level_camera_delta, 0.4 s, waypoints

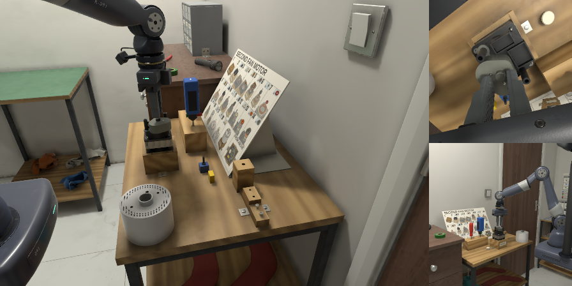R -159 292 685, 0 100 0, 5 0 100, 18. Base. Camera 468, -1 50 87, 100 1 0

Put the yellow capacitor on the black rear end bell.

R537502482500527500500 B500500500
